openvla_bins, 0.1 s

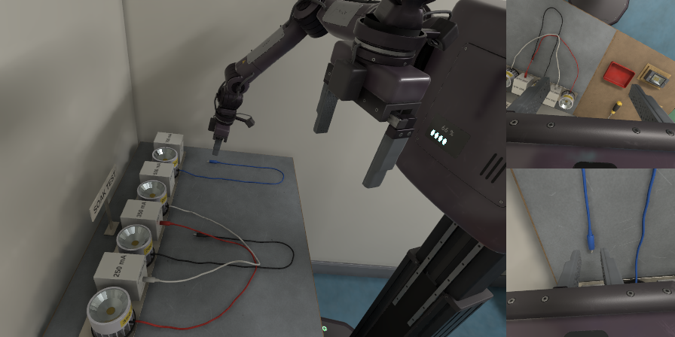R -132 -69 1127, -28 75 59, 0 62 -79, 26. L 121 -26 411, -13 78 61, 35 61 -71, 110. Base. Camera 719, 13 -78 -61

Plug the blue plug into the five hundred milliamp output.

128 130 130 128 128 128 61 128 128 128 128 128 128 255 128 128 128
